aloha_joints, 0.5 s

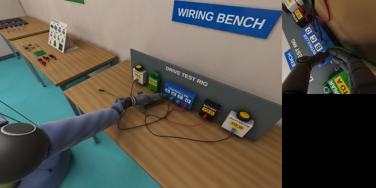R joints 82 62 -122 93 36 -49 -54, 983 -585 66, 95 -30 -11, 11 61 -78, 0, tips 0 -7 174, 15 8 175, -15 22 178. Torso joints 605. Base. Camera 502 -991 648, 45 58 -67, 78 -62 -1
[1.437, 1.074, -2.129, 1.630, 0.631, -0.850, -0.947, 0.00, 0.000, -0.007, 0.174, 0.015, 0.008, 0.175, -0.015, 0.022, 0.178, 0.605, 0.000, 0.000, 0.000]

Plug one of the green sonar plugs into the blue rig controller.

[1.432, 1.056, -2.115, 1.601, 0.605, -0.842, -0.925, 0.00, 0.000, -0.008, 0.177, 0.015, 0.000, 0.174, -0.015, 0.022, 0.178, 0.605, 0.000, 0.000, 0.000]
